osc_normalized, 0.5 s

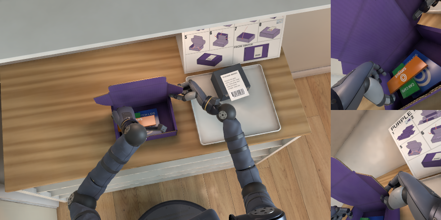R 614 -113 903, 20 94 -26, 98 -20 2, 0, tips 15 35 124, 17 49 125, 6 45 63, -10 43 56, -22 42 51. L 545 91 877, 1 28 -96, -100 5 0, 40, tips 15 -9 124, 15 -84 126, 7 -44 75, -10 -40 66, -21 -39 59. Base. Camera 152 39 2115, 31 -9 -95, -25 -97 1

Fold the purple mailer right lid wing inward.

[0.000, 0.000, 0.000, 0.000, 0.000, 0.000, 1.00, 0.000, 0.000, 0.000, 0.000, 0.000, 0.000, 0.000, 0.000, 0.000, 0.000, 0.000, 0.000, 0.000, 0.000, 0.000, 0.006, -0.013, -0.239, 0.092, -0.005, -0.002, 0.17, 0.000, 0.000, 0.000, 0.000, 0.000, 0.000, 0.000, 0.000, 0.000, 0.000, 0.000, 0.000, 0.000, 0.000, 0.000, 0.000, 0.000, 0.000]
